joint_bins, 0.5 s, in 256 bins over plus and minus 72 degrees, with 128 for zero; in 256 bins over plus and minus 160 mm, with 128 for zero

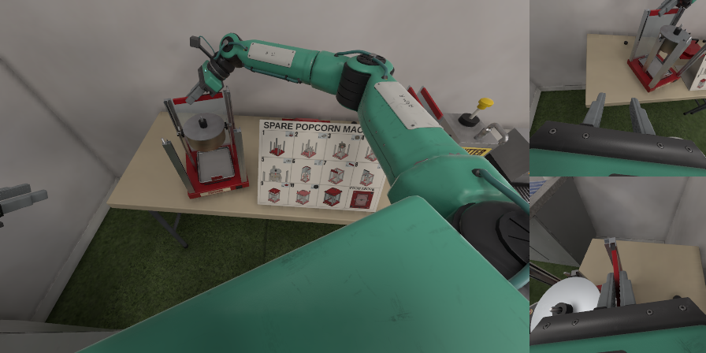R joints 85 27 -88 62 -50 54 -62, 779 -53 271, 12 78 -61, 99 -16 0, 8. L joints 102 88 -110 123 -83 29 -14, 545 338 289, 61 -55 -58, -67 -74 0, 40. Torso joints 636. Base. Head -24 54. Camera 122 -28 678, 54 -24 -81, -41 -91 0

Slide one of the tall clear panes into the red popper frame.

128 128 128 129 128 127 128 55 128 128 128 128 128 128 128 92 128 128 128 128 128 128
